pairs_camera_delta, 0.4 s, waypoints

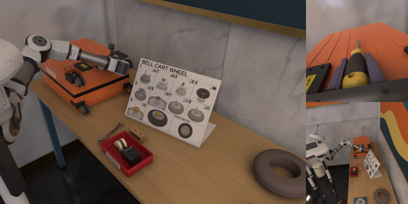R -296 -234 1299, -66 -32 68, 75 -37 55, 33. Base. Camera 745, 0 -84 -55

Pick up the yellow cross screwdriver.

position x=-28 y=-56 z=-83 rotation rx=-14.2 ry=+11.8 rz=-30.5 grip=-32 | base forward=+0 left=+0 turn_left=-0.1
